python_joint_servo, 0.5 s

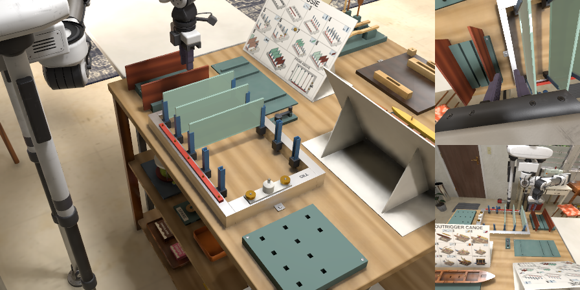R joints -68 105 77 127 70 91 -60, 606 12 185, 0 0 -100, -1 -100 0, 28. Torso joints 608. Base. Camera 12 -1184 992, 38 65 -65, 86 -51 0
arm.servo_j([-1.193, 1.839, 1.347, 2.213, 1.222, 1.580, -1.039])
arm.gripper.move(0.028)
torso.move(0.608)
base.move(0.000, 0.000, 0.000)

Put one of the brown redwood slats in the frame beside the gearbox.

arm.servo_j([-1.365, 1.725, 1.515, 2.272, 1.417, 1.512, -0.885])
